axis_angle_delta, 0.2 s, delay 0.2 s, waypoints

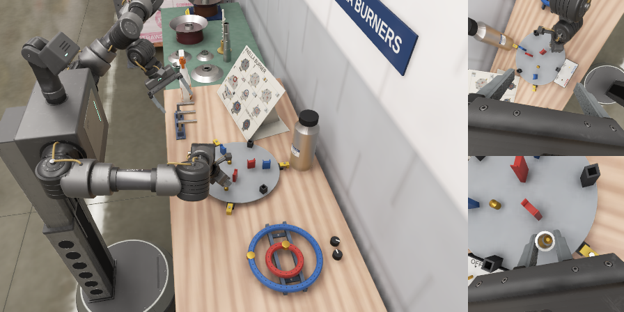R 576 -25 975, 44 25 -86, 50 -86 1, 29. L 419 89 1328, 45 -22 -87, -88 -25 -40, 110. Base. Camera 459 -1024 2138, 11 70 -71, 99 -16 -1

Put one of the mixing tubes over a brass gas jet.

right position: 0.1 0.0 -1.6; gripper: 0.0
left position: 0.0 0.0 0.0; rotation: -0.20 0.18 -0.96 0.2
base: 0.0 0.0 0.0
